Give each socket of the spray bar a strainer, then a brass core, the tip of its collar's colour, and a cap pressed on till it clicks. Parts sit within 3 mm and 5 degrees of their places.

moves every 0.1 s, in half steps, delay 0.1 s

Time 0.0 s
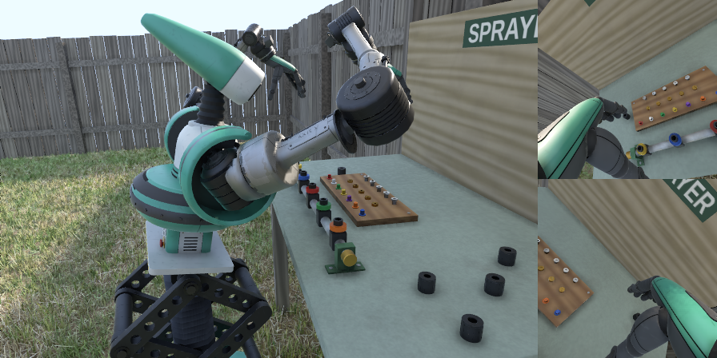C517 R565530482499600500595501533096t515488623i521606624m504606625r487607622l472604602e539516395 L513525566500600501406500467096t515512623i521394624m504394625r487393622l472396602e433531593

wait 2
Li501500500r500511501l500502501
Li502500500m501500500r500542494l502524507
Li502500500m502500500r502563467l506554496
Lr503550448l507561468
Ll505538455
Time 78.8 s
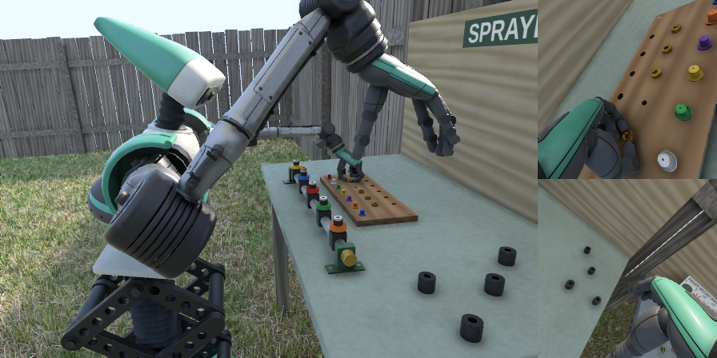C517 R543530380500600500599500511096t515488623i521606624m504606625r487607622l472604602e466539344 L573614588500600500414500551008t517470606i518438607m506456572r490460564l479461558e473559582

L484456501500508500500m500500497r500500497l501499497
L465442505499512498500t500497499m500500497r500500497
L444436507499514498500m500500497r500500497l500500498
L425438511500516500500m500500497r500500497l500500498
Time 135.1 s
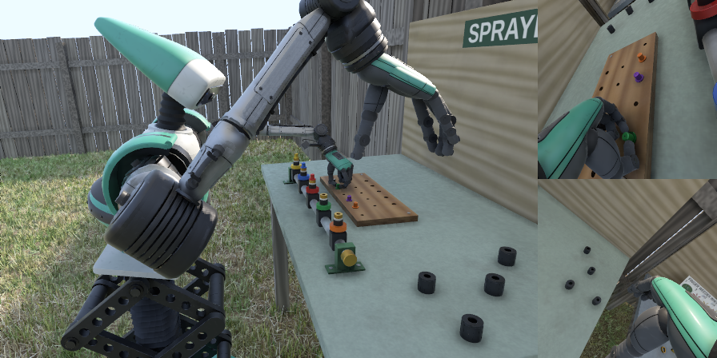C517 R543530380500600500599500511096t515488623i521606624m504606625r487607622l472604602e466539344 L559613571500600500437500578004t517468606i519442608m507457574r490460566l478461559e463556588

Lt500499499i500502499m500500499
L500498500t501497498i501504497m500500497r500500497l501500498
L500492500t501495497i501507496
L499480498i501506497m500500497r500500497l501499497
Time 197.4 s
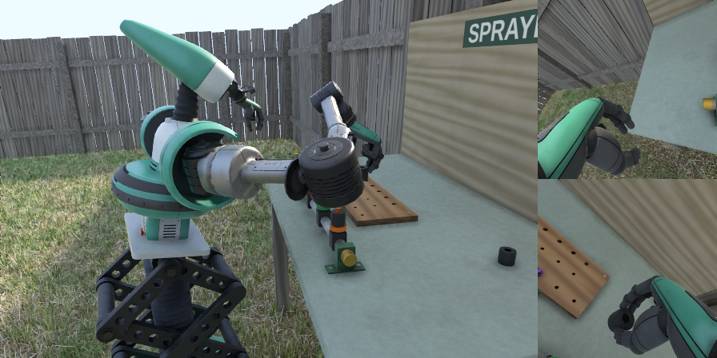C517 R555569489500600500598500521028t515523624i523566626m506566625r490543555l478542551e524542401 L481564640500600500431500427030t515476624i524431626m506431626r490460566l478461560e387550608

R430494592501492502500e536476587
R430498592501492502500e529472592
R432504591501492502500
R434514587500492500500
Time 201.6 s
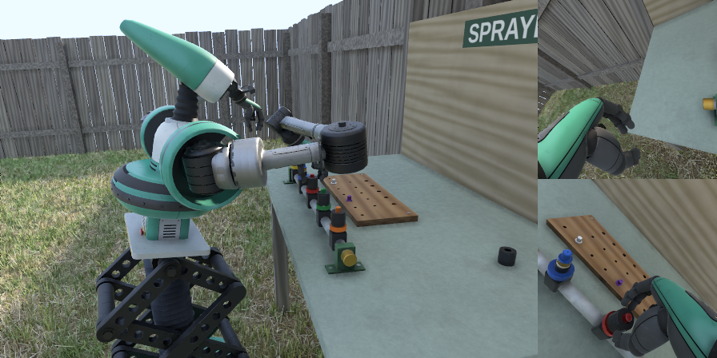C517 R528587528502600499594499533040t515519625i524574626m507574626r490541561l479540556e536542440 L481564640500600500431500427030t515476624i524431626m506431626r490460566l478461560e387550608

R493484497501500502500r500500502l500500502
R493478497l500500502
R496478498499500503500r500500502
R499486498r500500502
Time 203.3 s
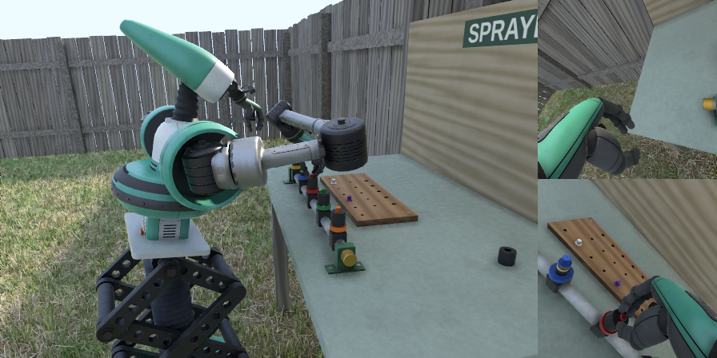C517 R527583527500600499594500533009t516535623i523558624m506559624r490540565l479539559e536541440 L481564640500600500431500427030t515476624i524431626m506431626r490460566l478461560e387550608

Rt499494502i500503501m500502501r500500501l500500501
R500506500t499494502i500503501m500501501r500501498l500500499
R502512499500500500500t499492503i501503501m500503501r500500501l500500501
R502518499t500491503
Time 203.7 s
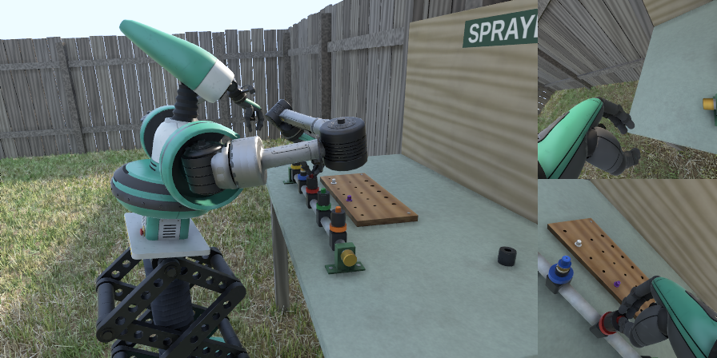C517 R527583527500600500594500533003t515540622i523558625m506558625r490541565l479539558e536540440 L481564640500600500431500427030t515476624i524431626m506431626r490460566l478461560e387550608

R502524499t500489504r500500502
R502532499t500488504
R502538499t500486504
R502542499t500485505
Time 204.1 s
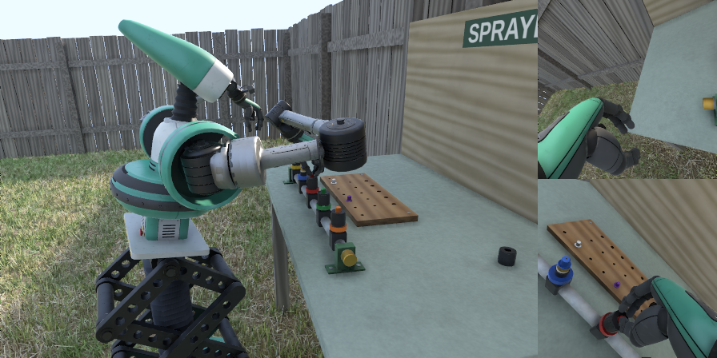C517 R528583527501600501594499533006t515540622i524561626m506561625r490541566l478539560e536541439 L480564639500600500431500427030t515476624i524431626m506431626r490460566l478461560e387550608

R499534498t500495501
R498534497i500504501
Ri500504501m501503501
R499528498t500496501i500505502
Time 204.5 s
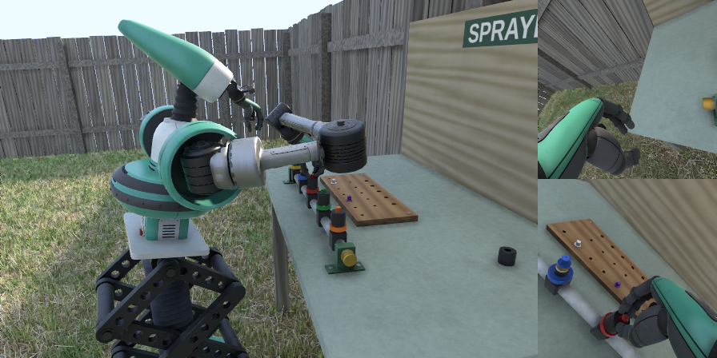C517 R528584527502600501595498533012t515532625i523558624m506559624r490541566l478539560e536542439 L480564639500600500431500427030t515476624i524431626m506431626r490460566l478461560e387550608

R499514498t501496501m501503502
R501500497t501496501i501505502
R501488497i501506502m500503502
R501484497t500501500
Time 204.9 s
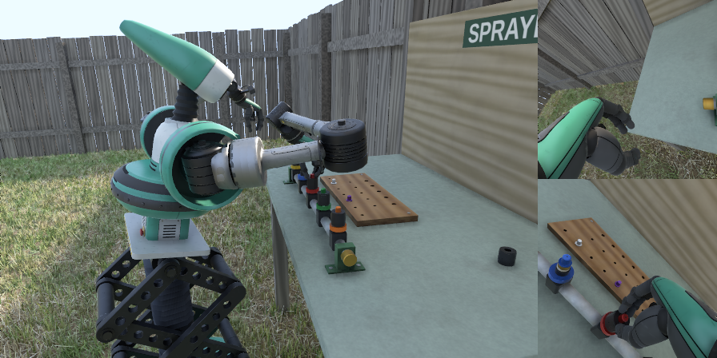C517 R528584527501600500594499533017t515529625i524561626m507561626r490541566l478539560e536541439 L481565640500600500431500427030t515476624i524431626m506431626r490460566l478461560e387551608

Rt500503499i501500500m499500500
Rt500504499i500497499m500498499
hold
hold
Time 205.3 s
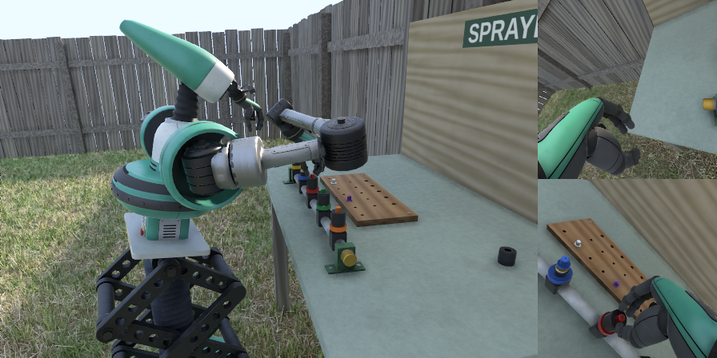C517 R528582527500600500594500533015t515532625i524562626m506561626r490541566l478539560e536540439 L481564640500600500431500427030t515476624i524431626m506431626r490460566l478461560e387551608

R500496500t500495500i499505500m500505500
R500492500t500489500i500511500m500511500
R500484500t500485500i500515500m500516500
R501476497t500486500i500514500m500514500
R510470490500502500500
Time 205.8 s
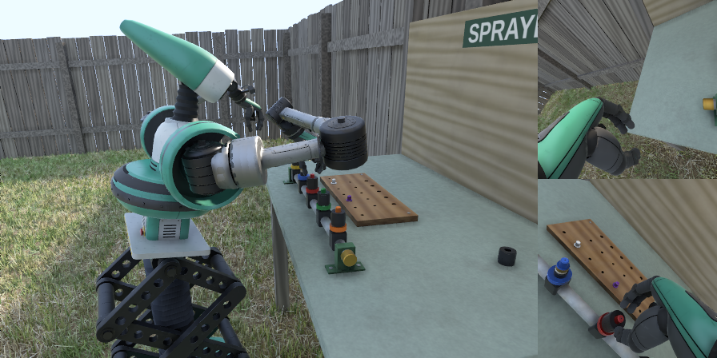C517 R528581527500600500594500533034t515523625i524572626m507571626r490541566l478539560e536540439 L481564640500600500431500427030t515476624i524431626m506431626r490460566l478461560e387550608

R527468479500504500500
R551478458501506502500
R573490440501508502500
R586504428500508500500
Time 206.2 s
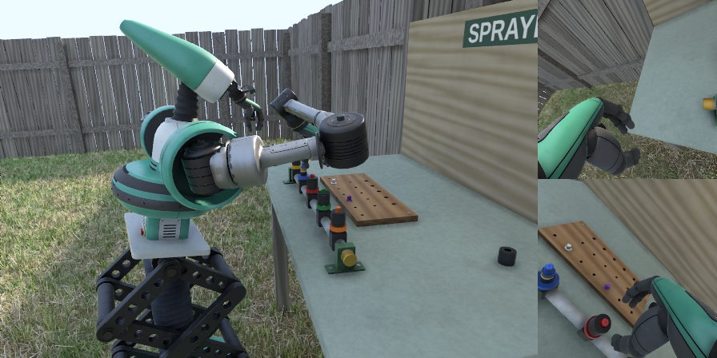C517 R533575523500600500595500530051t515514625i524580626m507580626r490541566l478539560e535538434 L481564640500600500431500427030t515476624i524431626m506431626r490460566l478461560e387550608

R589512429500508500500
R589518429500508500500
R589518429501508497500
R589522429501508497500
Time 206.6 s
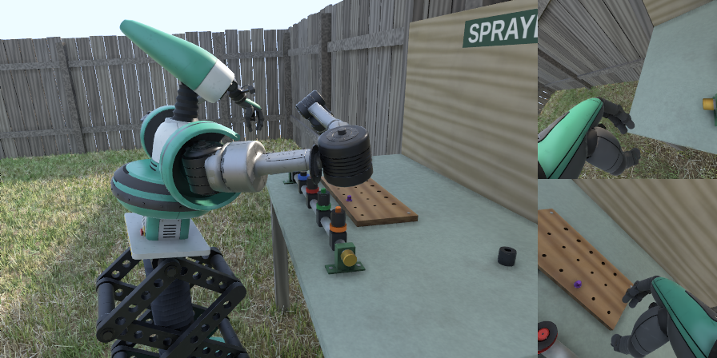C517 R551577508499600500597501525051t515514625i524580626m507580626r490541566l478539560e532542417 L481564640500600500431500427030t515476624i524431626m506431626r490460566l478461560e387550608

R586524428500508500500
R588524430500508500500
R586526431500508500500
R586526431500510500500
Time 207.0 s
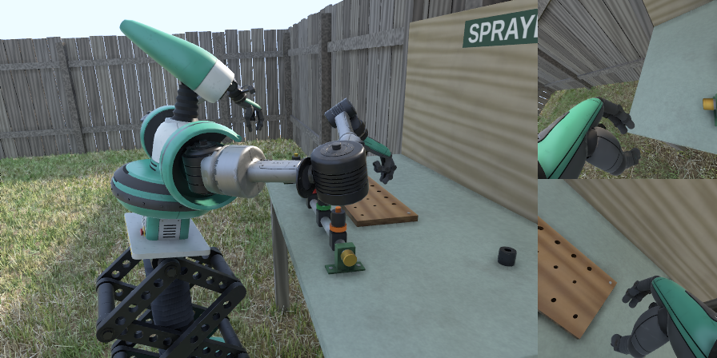C517 R569581494500600500598500520051t515514625i524580626m507580626r490541566l478539560e527546405 L481564640500600500431500427030t515476624i524431626m506431626r490460566l478461560e387550608

R586528428499510498500
R586528428499508498500e485502479
R586530431502508499500e489504484
R586526431502508499500
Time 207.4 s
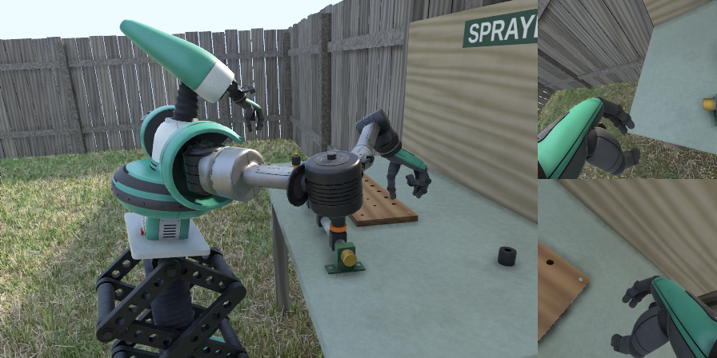C517 R587588479499600500599501514051t515514625i524580626m507580626r490541566l478539560e523548400 L481564640500600500431500427030t515476624i524431626m506431626r490460566l478461560e386550608

R586532431500508500500
R586530431499508498500
R584532432499508498500
R584530432501508497500
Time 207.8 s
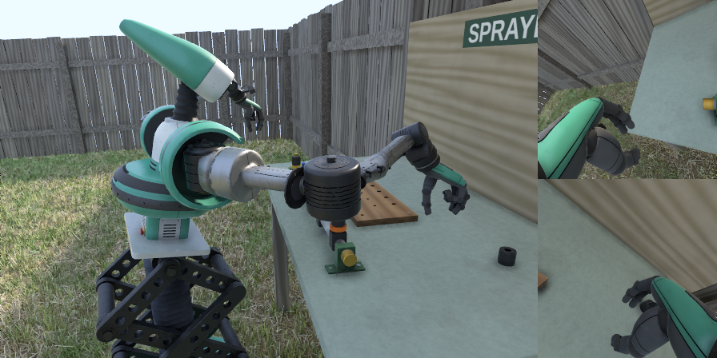C517 R605594465499600500600501508051t515514625i524580626m507580626r490541566l478539560e523550399 L481564640500600500431500427030t515476624i524431626m506431626r490460566l478461560e386550608

R585530434502508499500
R584528435502508499500
R577528439499508498500
R562522452499508498500
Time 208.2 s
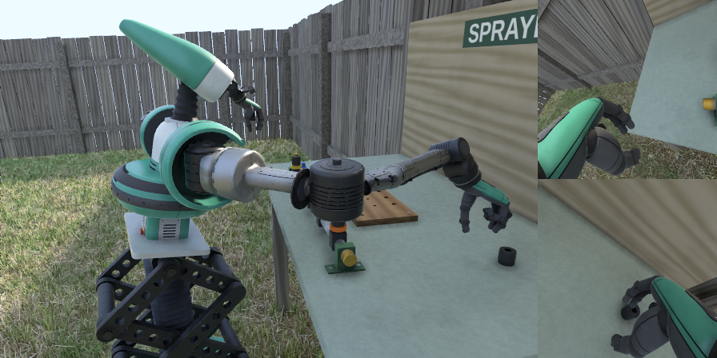C517 R622600450499600501600501503051t515514625i524580626m507580626r490541566l478539560e526552403 L481564640500600500431500427030t515476624i524431626m506431626r490460566l478461560e386550608

R545514467
R523506484502504499500
hold
hold
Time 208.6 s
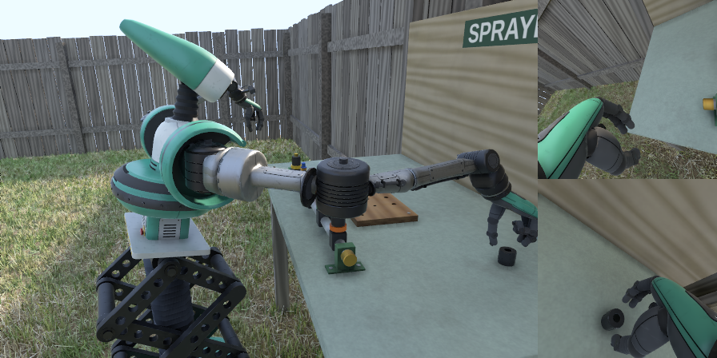C517 R632604442499600501600501498051t515514625i524580626m507580626r490541566l478539560e529554410 L481564640500600500431500427030t515476624i524431626m506431626r490460566l478461560e386550608

R500500500499500498500
R500500500
hold
R501502502t500504500i500497500m500497500
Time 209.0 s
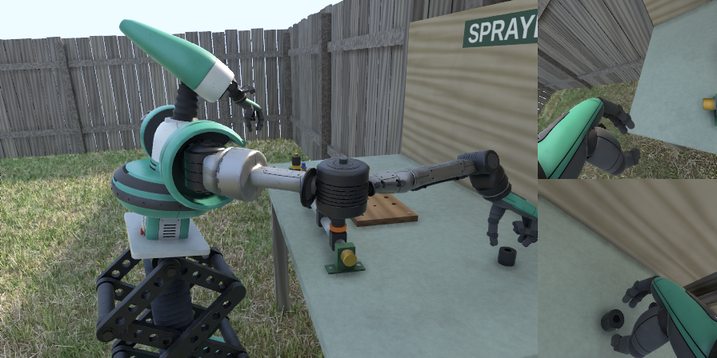C517 R632604442500600500600500498051t515514625i524580626m507580626r490541566l478539560e529554409 L481564640500600500431500427030t515476624i524431626m506431626r490460566l478461560e386550608

R502518503t500506500i500495500m500495500
R505534504498498501500t500506500i500495500m500495500
R504538502t500505500i500495500m500494500
R501530502t500504500i500494500m500494500
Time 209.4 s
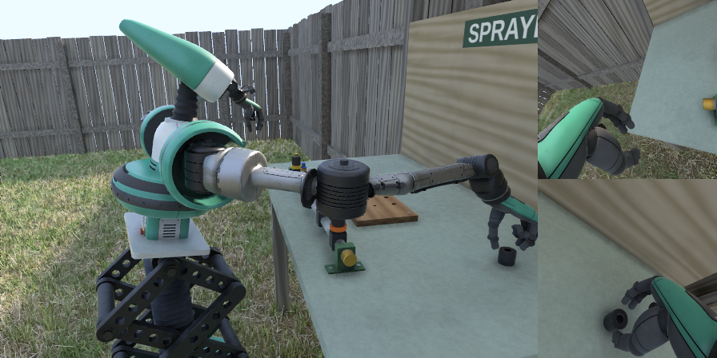C517 R633607443500600500600500498042t515519625i524576626m507576626r490541566l478539560e530555411 L481564640500600500431500427030t515476624i524431626m506431626r490460566l478461560e386550608

R498516501t500504500i500494500m500494500
R500504500t500505500i500494500m500494500
Rt500505500i500494500m500494500
Rt499500500i500494500m500499500
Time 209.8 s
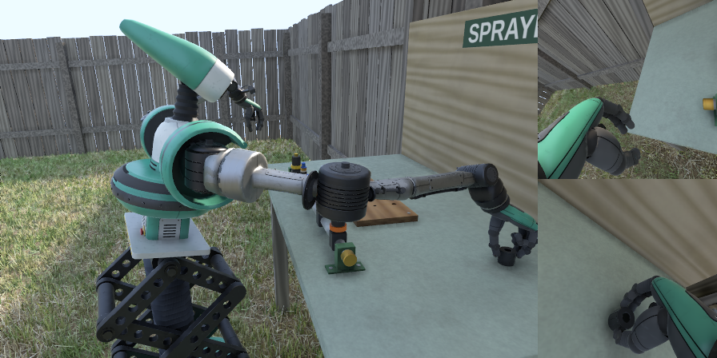C517 R633611443500600500600500499031t516523625i524569626m507569626r490541566l478539560e530556411 L481564640500600500431500427030t515476624i524431626m506431626r490460566l478461560e386550608

Rt500504499i500498499m500498499
Rt500510498i499498499m500496498r500500498l501500498
Rt501514497i499497499m500495498r500500497
Ri499496499l501500497
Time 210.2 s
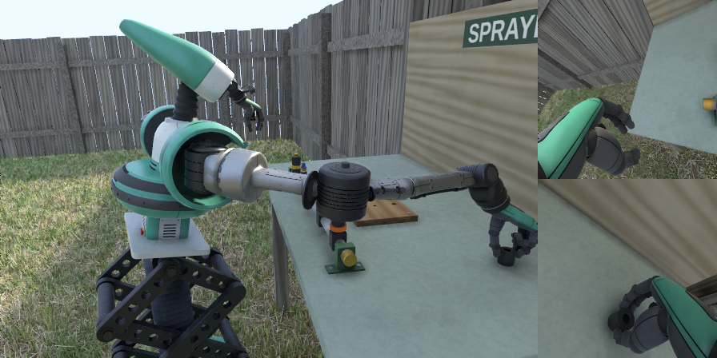C517 R633611443500600500600500499029t515523625i524567626m507567626r490541566l478539559e530556411 L481564640500600500431500427030t515476624i524431626m506431626r490460566l478461560e386550608

R500498500i500494498m499494498r500500497
R500492500r500500497l501500498
R497482502i499494499l501500498
R488470511500498500500r500500497l500500498
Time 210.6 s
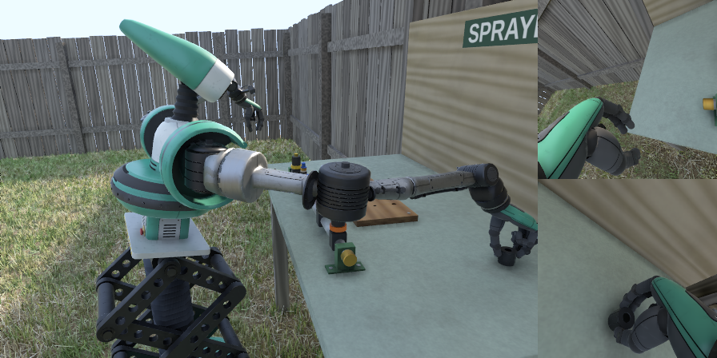C517 R633611443500600500600500499027t515525625i524567625m506567626r490540562l479539556e530556412 L481564640500600500431500427030t515476624i524431626m506431626r490460566l478461560e386550608

R479458522500496500500
R461446542500492500500r500501497l500500498
R446440559500490500500e484474470
R437438570500488500500r500501498l500501498
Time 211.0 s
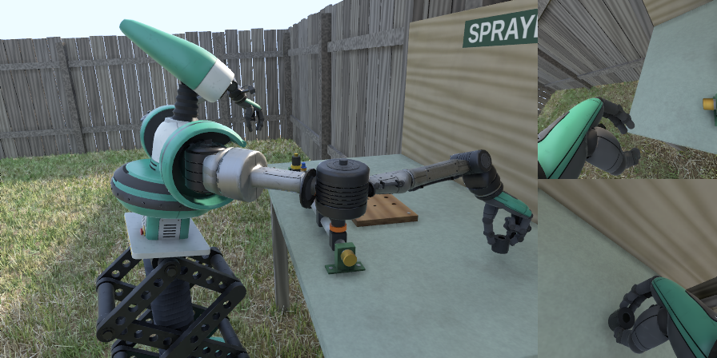C517 R629603447500600500600500502028t515525625i524567626m506567626r490541559l479539554e528554408 L481564640500600500431500427030t515476624i524431626m506431626r490460566l478461560e386550608

R432440574500488500500
R429442576500488500500
R427446577501488502500r499501499l500501499
R427448577501488502500
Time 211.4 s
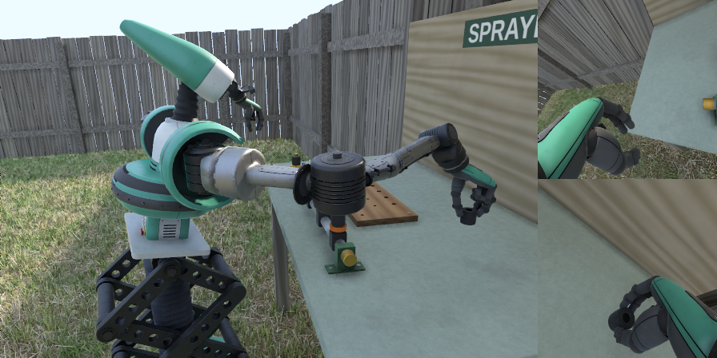C517 R615591462501600499600499510028t515525625i524567626m506567626r490541557l478540552e526549404 L481564640500600500431500427030t515476624i524431626m506431626r490460566l478461560e387550608

R428450579501488502500
R426452580499488503500
R426452580499490503500
R425454581500490500500
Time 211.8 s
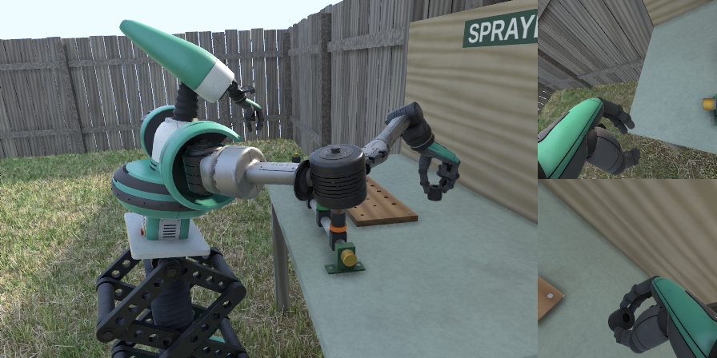C517 R601581478501600500598499518028t515525625i524567626m506567626r490542556l478541551e527546405 L481564640500600500431500427030t515476624i524431626m506431626r490460566l478461560e387550608

R425456581500488500500e511478526
R425460581500488500500e513476533
R425462581499488503500e515474543
R425464581499488503500
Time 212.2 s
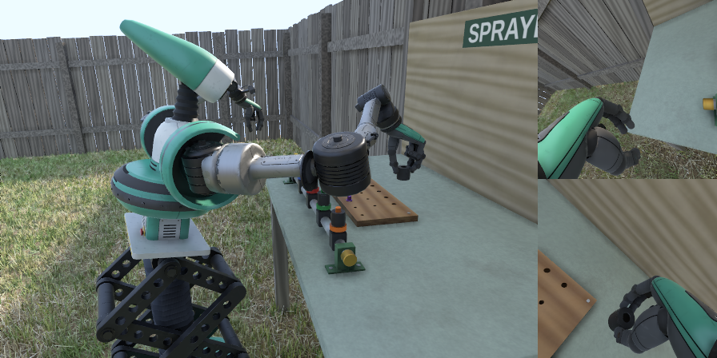C517 R585572495501600500597499526028t515525625i524567626m506567626r490542556l478541551e529542411 L481564640500600500431500427030t515476624i524431626m506431626r490460566l478461560e387550608

R423464582500488500500
R423468582500490500500
R421470583501490502500
R421476583501488502500
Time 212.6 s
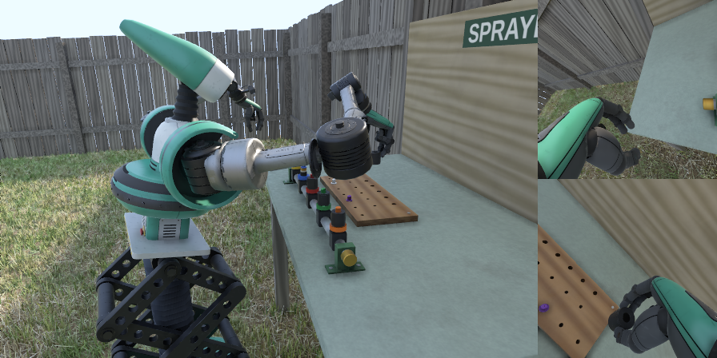C517 R570565512501600500594499533028t515525625i524567626m506567626r490542556l478541551e533537422 L481564640500600500431500427030t515476624i524431626m506431626r490460566l478461560e387550608

R423478585500488500500
R423484585500488500500
R420488585500488500500
R420496585500488500500
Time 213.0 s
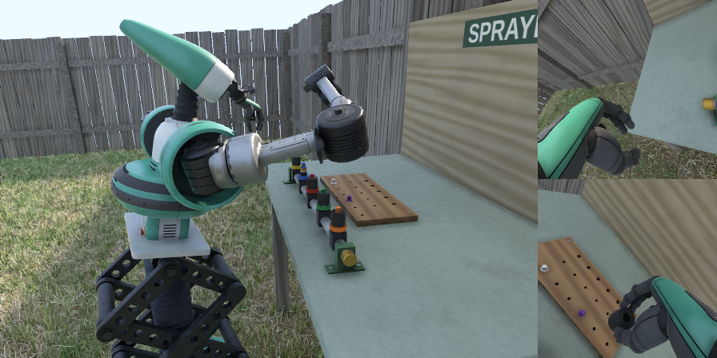C517 R554560530500600500591500541028t515525625i524567626m506567626r490542556l478541551e534533436 L481564640500600500431500427030t515476624i524431626m506431626r490460566l478461560e387550608

R421504586500490500500
R423518585501490502500
R425528581503488501500
R431544572502488499500
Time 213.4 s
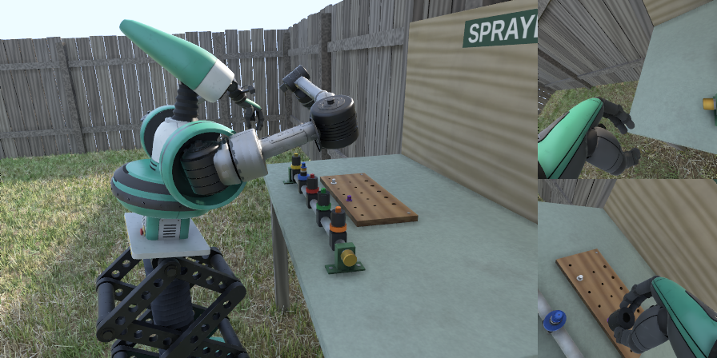C517 R538561547500600499588500548028t515525625i524567626m506567626r490542556l478541551e533531453 L481564640500600500431500427030t515476624i524431626m506431626r490460566l478461560e387550608

R441554563500490500500
R457554547500492500500
R473544528503492501500
R489526512
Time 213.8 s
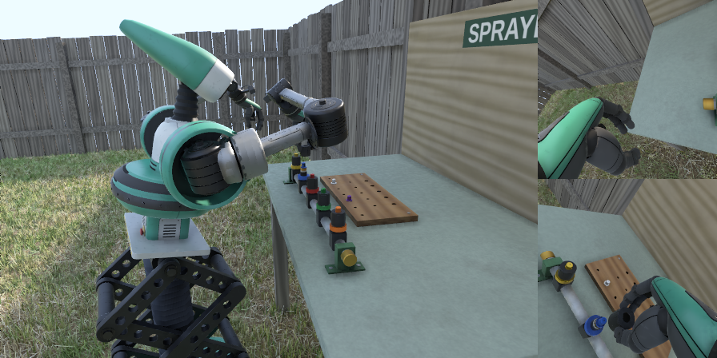C517 R525571561500600499584500554028t515525625i524567626m506567626r490542556l478541551e530533466 L481564640500600500431500427030t515476624i524431626m506431626r490460566l478461560e387550608

R495508503
R500500500500500500500
hold
R500502500
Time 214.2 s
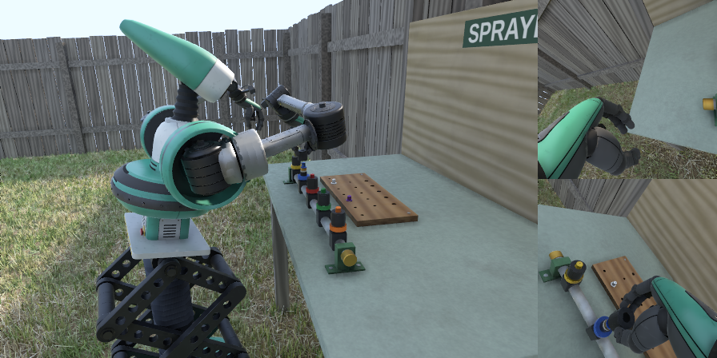C517 R524574562500600500583500556028t515525625i524567626m506567626r490542556l478541551e530535467 L481564640500600500431500427030t515476624i524431626m506431626r490460566l478461560e387550608

R502516499
R502532499502500499500
R502544499
R499546498
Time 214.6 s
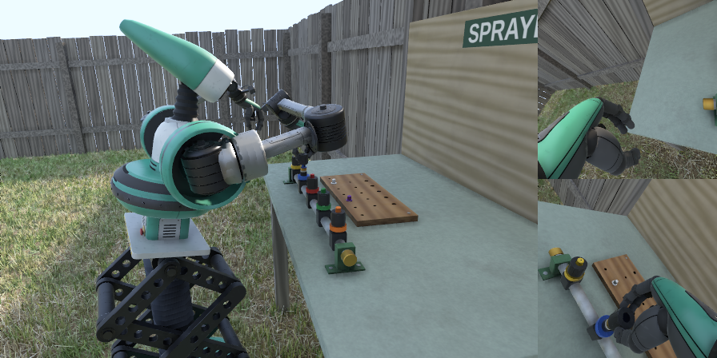C517 R524579562501600501583499556028t515525625i524567626m506567626r490542556l478541551e530536467 L481564640500600500431500427030t515476624i524431626m506431626r490460566l478461560e386550608

R501542497
R502532499
R500520500
R500512500
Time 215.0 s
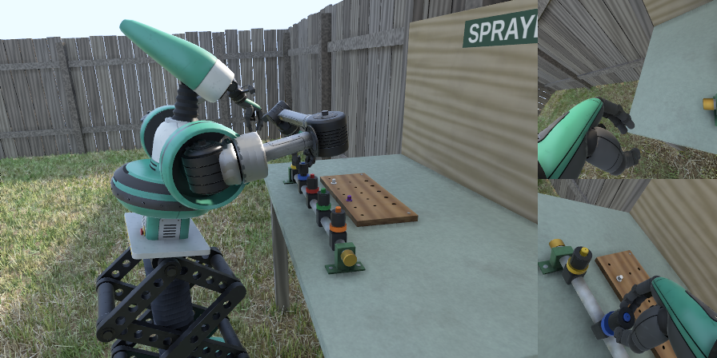C517 R524587562501600501583499556028t515525625i524567626m506567626r490542556l478541551e531540466 L481564640500600500431500427030t515476624i524431626m506431626r490460566l478461560e387550608

hold
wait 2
Rt500506499i500497499m500497499
Rt501500500i500499500m500499500
Rt500499500i500501500m500501500
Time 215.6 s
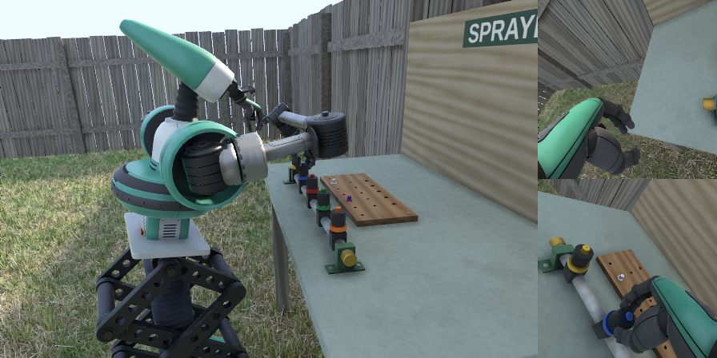C517 R524588562501600501583499556028t515524625i524567626m506567626r490542556l478541551e531541466 L481564640500600500431500427030t515476624i524431626m506431626r490460566l478461560e387550608

Rt500499500i500502500m500502500
Rt500498500i500503500m500503500
Rt500498500i500503500m500503500
Rt500496500i500506500m500505500r500500502l500499501
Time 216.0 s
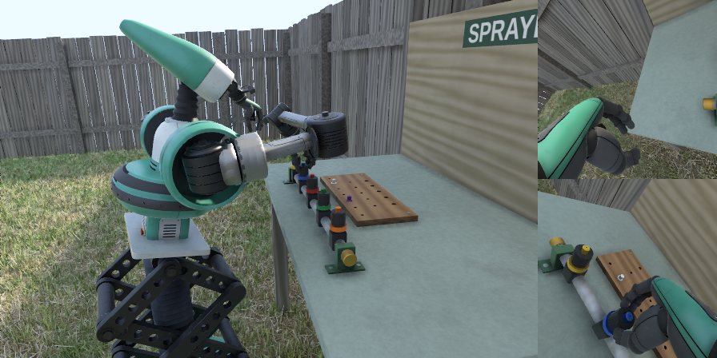C517 R524588562501600501583499556032t515522625i524569626m506570626r490542556l478541551e531541466 L481564640500600500431500427030t515476624i524431626m506431626r490460566l478461560e387550608

Rt500498500i500504500r500498506l501498505
hold
Rr500499503l501499503
R497494499r500500502l500500502
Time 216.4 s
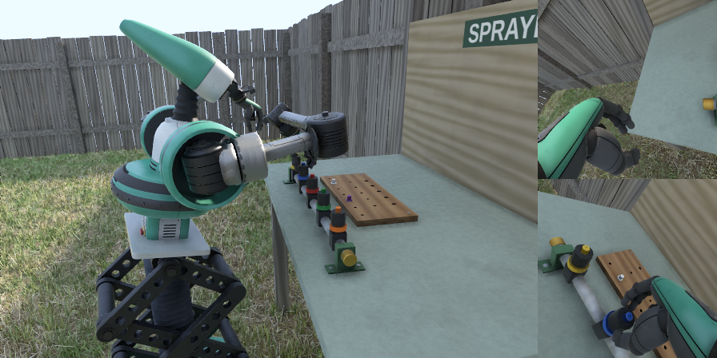C517 R524588562501600501583499556040t515519625i524574626m506574626r490540561l478539555e531541466 L481564640500600500431500427030t515476624i524431626m506431626r490460566l478461560e387550608

R496482498497500499500r500500502
R495474496l500500502
R496478498r500500502
R499486498r500500502l501500502
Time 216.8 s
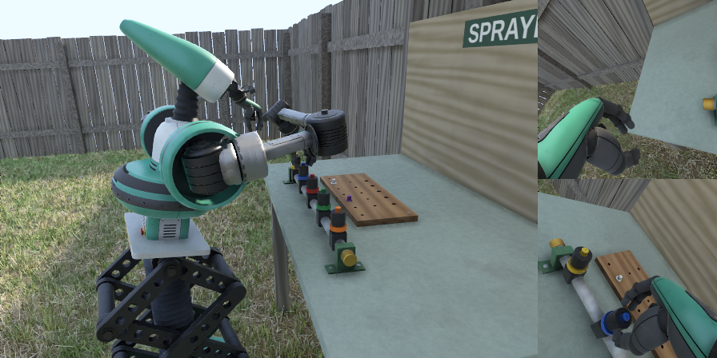C517 R524585562501600500583499556040t515519625i524574626m506574626r490540564l478539557e531539467 L481564640500600500431500427030t515476624i524431626m506431626r490460566l478461560e387550608

hold
hold
hold
Rt500507500i500493500m500494500
Rt500512500i500487500m500488500
